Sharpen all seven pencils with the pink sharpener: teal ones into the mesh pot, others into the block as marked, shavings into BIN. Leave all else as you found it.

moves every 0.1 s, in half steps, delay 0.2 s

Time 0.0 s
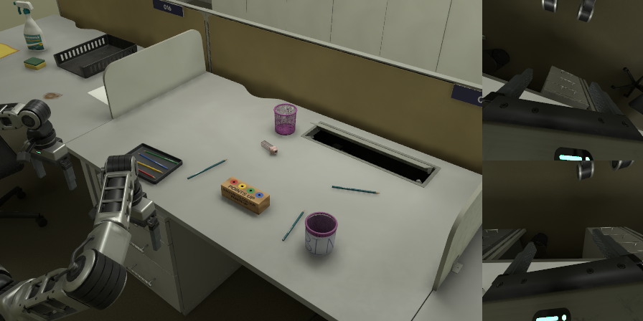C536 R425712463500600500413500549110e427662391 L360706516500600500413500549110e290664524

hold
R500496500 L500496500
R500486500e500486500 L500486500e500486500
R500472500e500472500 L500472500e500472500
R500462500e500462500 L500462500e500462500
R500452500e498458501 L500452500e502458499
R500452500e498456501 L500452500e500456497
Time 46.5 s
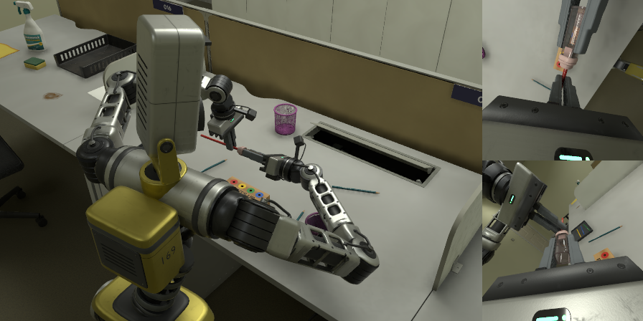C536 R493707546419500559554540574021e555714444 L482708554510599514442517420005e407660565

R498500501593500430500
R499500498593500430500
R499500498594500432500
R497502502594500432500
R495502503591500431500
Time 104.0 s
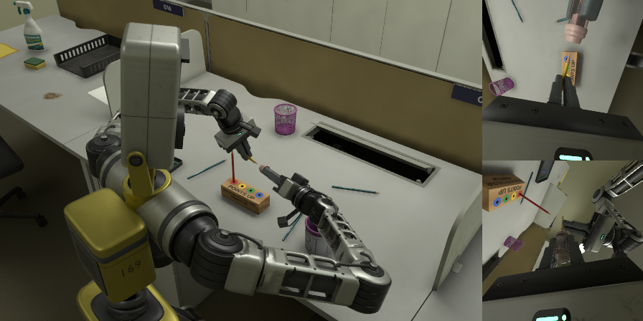C536 R508707521440500580441432456021e550692408 L494708541527594520425534443005e419672567

hold
hold
R500498500501500502500 L500502497
R502486496505502514500 L502512486490504497500
R505472494508502529500 L507528468480510492500
R509458489513502542500 L512548440462518485500
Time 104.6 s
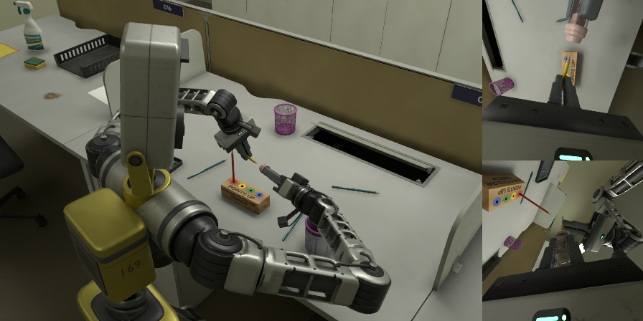C536 R508707521440500580442432456021e550692407 L494708541528594520425534443005e419672567

R512452486516504550500 L516562411444522476500
R510466490511504536500 L515554392429520465500
R505482497507502517500 L512534389422512455500
L508508407422498448500
L504486433425484445500
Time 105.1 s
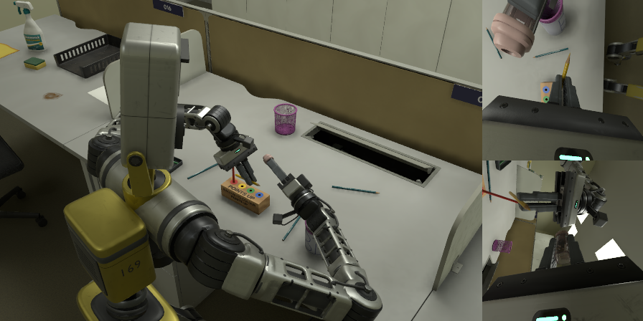C536 R510697519447472580466420450021e546703403 L497720521545586476422525443005e409686567

L500470476433468447500
L496468512445458453500e416510474
L494478529463462468500
L492488530479470481500e456510479
R500500500 L492492527486476488500e460534467
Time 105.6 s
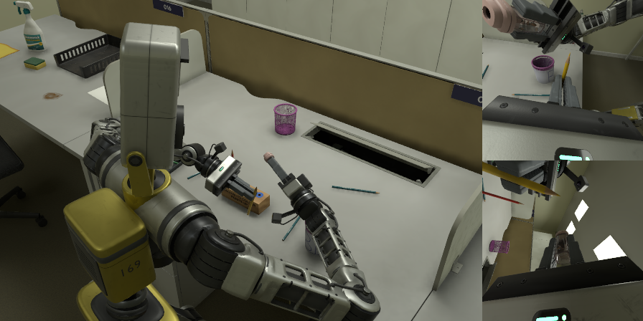C536 R510696519448470580468420449021e545704403 L498717508583527451446515417005e384697559

L490494527489478488500e457550452
L488496528490478490500e455556443
L487498531489478491500e458556437
L483500541489472491500e452560418
L474504550493466493500e450562401
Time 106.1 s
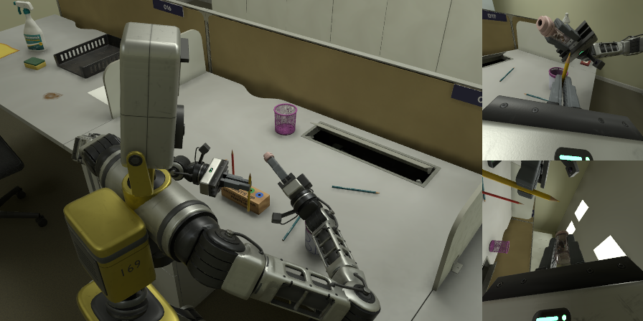C536 R510696519448470580468420449021e545704403 L495714516595508470470508405005e373706549

L467508555494462495500e455556390
L467508557494462495500e465548388
L456512565494456495500e470542370
L438518575496448498500e477538345
L440518564500456503500e488524369
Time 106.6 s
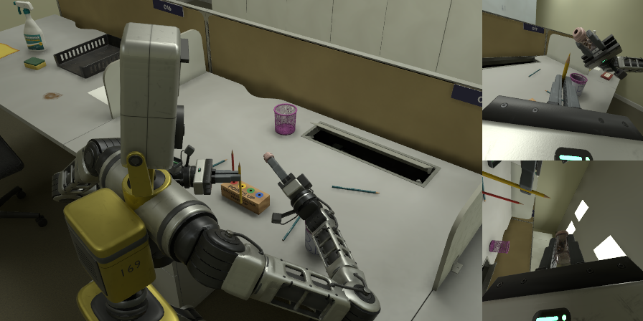C536 R510696519448470580468420449021e545704403 L488715530600500501501501400005e361720523

L460512540501472502500
L484506519500486500500
L496502505
hold
hold
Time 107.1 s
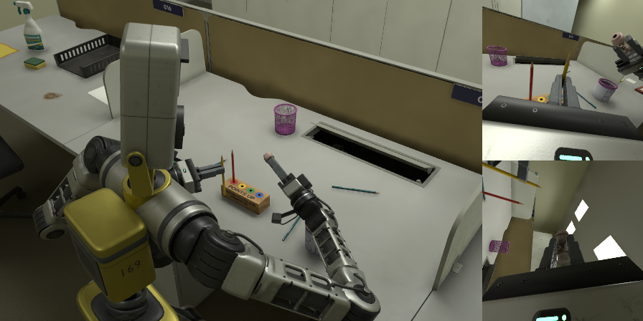C536 R510696519448470580468420449021e545704403 L475719543594500533533500406005e358725496

hold
hold
hold
hold
L503498500
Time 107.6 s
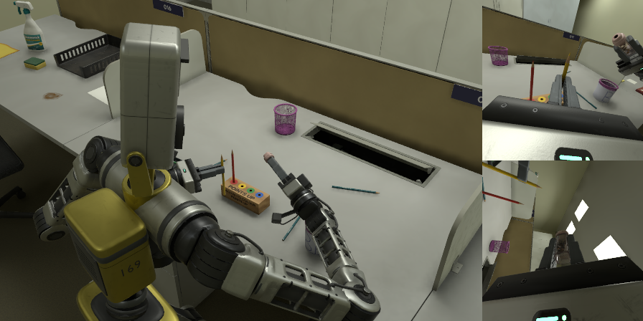C536 R510696519448470580468420449021e545704403 L475719543594500533533500406005e358726496

hold
L500500500
hold
hold
L506500508
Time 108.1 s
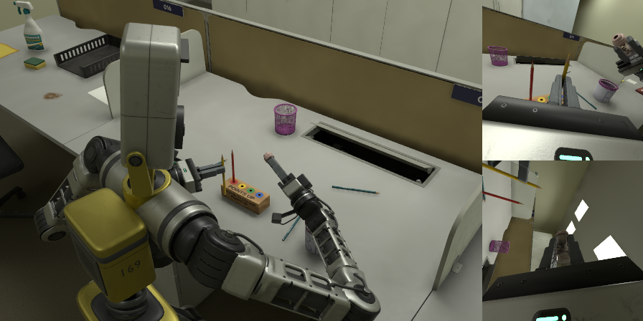C536 R510696519448470580468420449021e545704403 L476719543594500533533500406005e358726496

L514500517
L530502533
L546502551
R500500500 L550502558
L546504551
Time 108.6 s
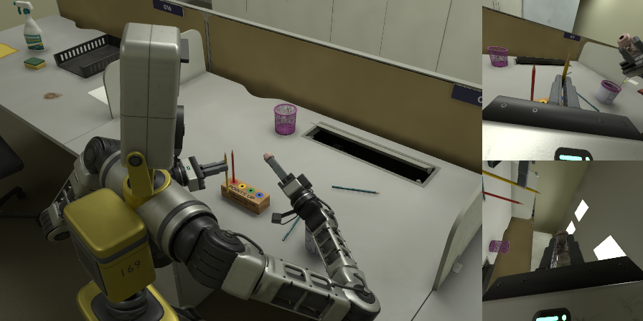C536 R510696519448470580468420449021e545704403 L479719547594500533533500406005e363729499

L533506536
L517510520
L505512507
L501512502
L500510500
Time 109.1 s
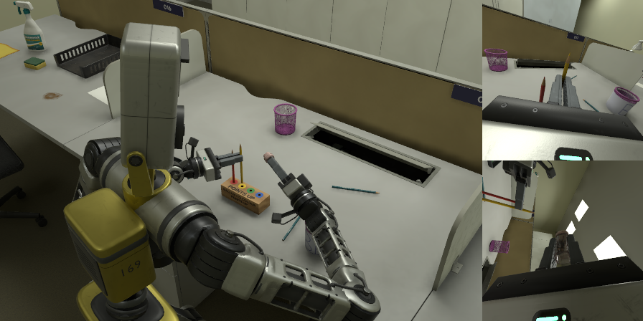C536 R510696519448470580468420449021e545704403 L489721559594500533533500406005e374735509

hold
hold
hold
hold
hold
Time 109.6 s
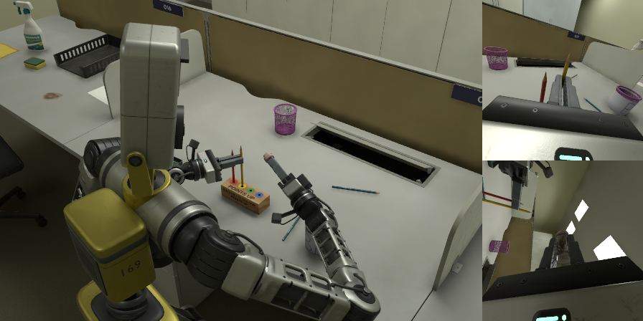C536 R510696519448470580468420449021e545704403 L489722559594500533533500406005e374735510

hold
L497502500
L497504500
hold
hold
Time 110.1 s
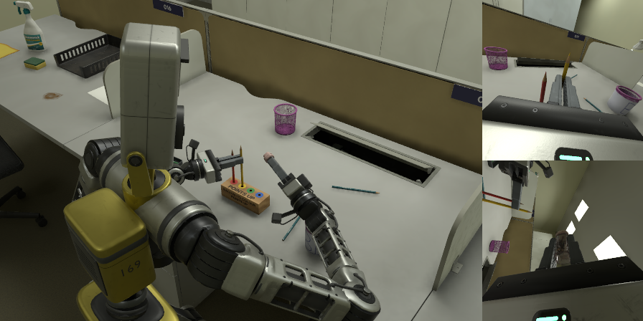C536 R510696519448470580468420449021e545704403 L489723559594500533533500406005e373734510

hold
hold
hold
L500502500
L500506500
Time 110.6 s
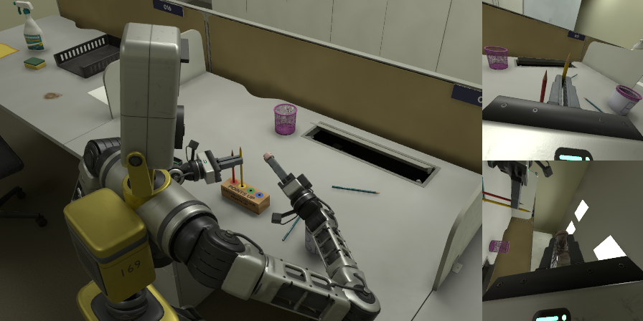C536 R510696519448470580468420449021e545704403 L489723559594500533533500406005e373734510

L500508500
L500510500
L500508500
hold
hold
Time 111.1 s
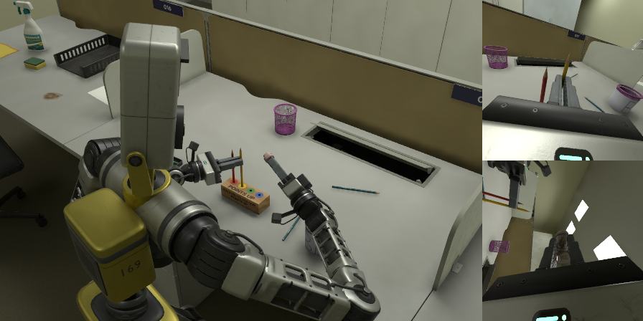C536 R510696519448470580468420449021e545704403 L489724559594500533533500406005e373734510

L500506500
L500512500
L500520500
L500528500
L500530500
